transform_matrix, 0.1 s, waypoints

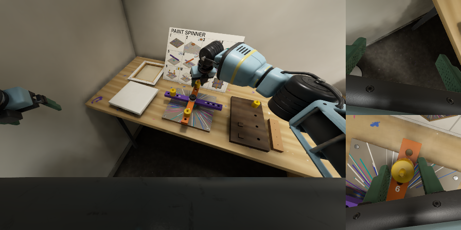R 696 -138 88, 31 6 -95, 17 -99 0, 44. L 404 461 191, 38 22 -90, 51 -86 0, 110. Base. Head 0 53. Camera 163 0 505, 60 0 -80, 0 -100 0
right matrix: 0.934 0.169 0.314 0.696 0.159 -0.986 0.057 -0.138 0.319 -0.003 -0.948 0.088; gripper: 0.044
left matrix: 0.776 0.507 0.376 0.404 0.457 -0.862 0.218 0.461 0.435 0.003 -0.900 0.191; gripper: 0.110
base: 0.000 0.000 0.000
head: 0.000 0.924

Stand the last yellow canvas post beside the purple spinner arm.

right matrix: 0.938 0.161 0.308 0.696 0.151 -0.987 0.056 -0.138 0.313 -0.006 -0.950 0.108
left matrix: 0.773 0.507 0.382 0.404 0.456 -0.862 0.222 0.461 0.442 0.002 -0.897 0.191
base: 0.001 0.000 0.000
head: 0.003 0.920
